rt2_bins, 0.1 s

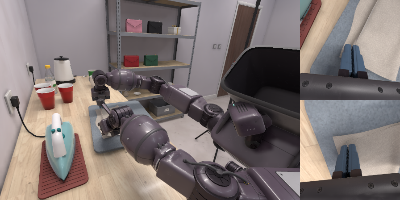R 695 -649 974, -2 -18 -98, -100 7 1, 2. L 735 -381 978, 16 -71 -69, -98 -22 0, 2. Camera 878 221 1380, -47 -79 -39, -87 49 5

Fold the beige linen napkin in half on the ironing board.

0 130 128 125 128 128 128 255 130 127 125 128 128 128 251
